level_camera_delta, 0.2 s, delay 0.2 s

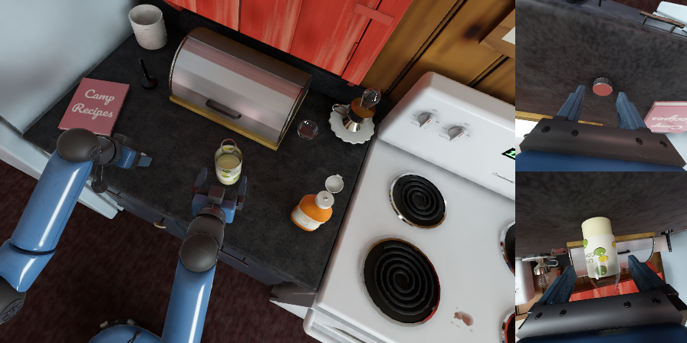R -20 650 274, 16 42 89, -98 0 18, 94. L -274 714 358, 17 91 38, -92 0 40, 58. Camera 756, 10 90 41, 99 -10 0

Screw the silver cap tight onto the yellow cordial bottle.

R509508554500500500500 L503524512501500500500
